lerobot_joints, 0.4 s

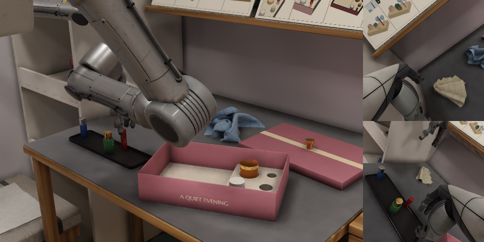R joints 23 27 -79 116 -8 -79 70, 416 3 107, 0 -1 -100, 94 34 -1, 33, tips 14 26 134, 26 75 136, 7 76 135, -11 43 72. L joints 37 51 -58 112 23 -70 69, 637 226 220, 0 0 -100, -100 0 0, 104, tips 9 10 133, 26 -112 135, 6 -113 135, -11 -44 71. Torso joints 924. Base. Camera -357 -931 595, 68 64 -37, 68 -74 -3
{"right_j1.pos": 23.0, "right_j2.pos": 26.7, "right_j3.pos": -78.8, "right_j4.pos": 116.4, "right_j5.pos": -7.7, "right_j6.pos": -79.3, "right_j7.pos": 70.2, "right_grip.pos": 32, "right_thumb_x.pos": 14.5, "right_thumb_y.pos": 26.0, "right_thumb_z.pos": 134.4, "right_index_x.pos": 26.0, "right_index_y.pos": 75.2, "right_index_z.pos": 135.8, "right_middle_x.pos": 7.0, "right_middle_y.pos": 75.8, "right_middle_z.pos": 135.1, "right_ring_x.pos": -10.9, "right_ring_y.pos": 43.4, "right_ring_z.pos": 71.5, "left_j1.pos": 37.1, "left_j2.pos": 50.9, "left_j3.pos": -57.9, "left_j4.pos": 111.7, "left_j5.pos": 23.3, "left_j6.pos": -70.3, "left_j7.pos": 69.1, "left_grip.pos": 100, "left_thumb_x.pos": 8.7, "left_thumb_y.pos": 10.1, "left_thumb_z.pos": 133.0, "left_index_x.pos": 25.8, "left_index_y.pos": -112.4, "left_index_z.pos": 134.9, "left_middle_x.pos": 6.5, "left_middle_y.pos": -112.6, "left_middle_z.pos": 135.3, "left_ring_x.pos": -10.7, "left_ring_y.pos": -43.6, "left_ring_z.pos": 71.4, "t1.pos": 923.9, "forward.pos": 0.0, "left.pos": 0.0, "turn_left.pos": 0.0}

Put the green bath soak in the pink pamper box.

{"right_j1.pos": 28.3, "right_j2.pos": 19.1, "right_j3.pos": -82.0, "right_j4.pos": 109.7, "right_j5.pos": -3.9, "right_j6.pos": -74.8, "right_j7.pos": 65.3, "right_grip.pos": 32, "right_thumb_x.pos": 14.2, "right_thumb_y.pos": 26.0, "right_thumb_z.pos": 134.4, "right_index_x.pos": 26.0, "right_index_y.pos": 75.2, "right_index_z.pos": 135.8, "right_middle_x.pos": 6.3, "right_middle_y.pos": 75.9, "right_middle_z.pos": 135.1, "right_ring_x.pos": -10.1, "right_ring_y.pos": 43.4, "right_ring_z.pos": 71.2, "left_j1.pos": 37.1, "left_j2.pos": 50.8, "left_j3.pos": -57.9, "left_j4.pos": 111.8, "left_j5.pos": 23.3, "left_j6.pos": -70.4, "left_j7.pos": 69.1, "left_grip.pos": 100, "left_thumb_x.pos": 8.8, "left_thumb_y.pos": 9.9, "left_thumb_z.pos": 133.1, "left_index_x.pos": 25.9, "left_index_y.pos": -112.5, "left_index_z.pos": 134.8, "left_middle_x.pos": 6.5, "left_middle_y.pos": -112.6, "left_middle_z.pos": 135.3, "left_ring_x.pos": -10.6, "left_ring_y.pos": -43.2, "left_ring_z.pos": 71.5, "t1.pos": 924.0, "forward.pos": 0.0, "left.pos": 0.1, "turn_left.pos": 0.0}
